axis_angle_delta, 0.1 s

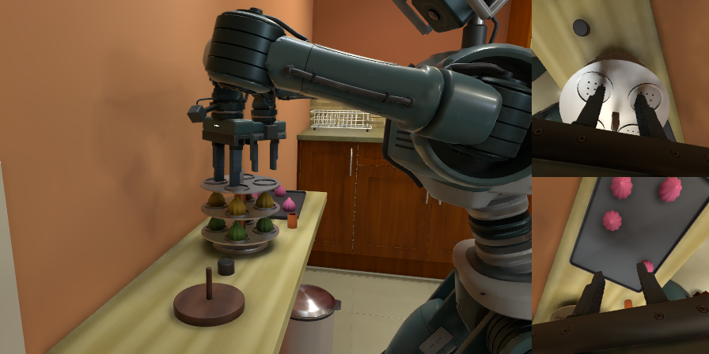R 465 -255 982, -1 1 -100, -71 -70 0, 46. L 468 32 1010, 2 0 -100, 82 -57 2, 43. Base. Camera 188 800 1188, 24 -95 -21, -97 -25 1

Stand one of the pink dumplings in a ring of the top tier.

right position: 0.0 0.0 0.0
left position: 0.0 0.1 0.1; rotation: -0.67 0.70 0.25 0.1
base: 0.0 0.0 0.0
